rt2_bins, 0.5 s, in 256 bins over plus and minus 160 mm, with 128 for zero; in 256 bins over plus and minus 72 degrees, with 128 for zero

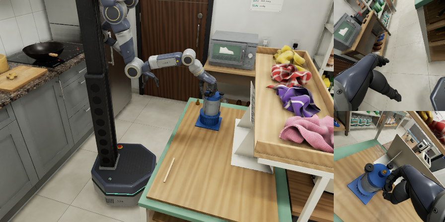R 557 -246 1031, 0 0 -100, 100 -1 0, 23, tips 15 25 124, 24 62 126, 7 65 126, -10 41 66, -21 39 60. L 191 289 797, 0 0 -100, -96 -29 0, 96, tips 15 12 123, 21 -106 124, 4 -106 125, -13 -107 122, -28 -104 102. Base. Camera 370 -1440 1655, -2 85 -53, 100 4 2

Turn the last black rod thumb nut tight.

0 128 128 128 128 129 27 244 129 141 125 127 122 126 128 121 125 128 128 124 129 128 123 128 128 128 128 128 128 0 128 128 128 128 128 128 128 128 128 128 128 128 128 128 128 128 128 128
